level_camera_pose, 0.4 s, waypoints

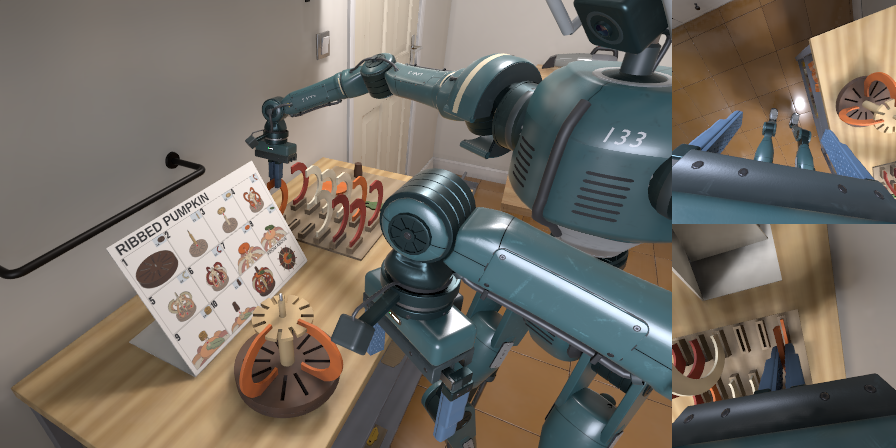R -179 578 1113, -7 99 -13, -88 0 48, 6. L 72 393 298, 0 100 0, -49 0 87, 110. Base. Camera 719, 0 54 84, 100 1 0
R455644528493599487412500548006 L518598325500600500451500587110 B500500500

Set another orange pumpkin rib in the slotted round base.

R455641528493599487412500548000
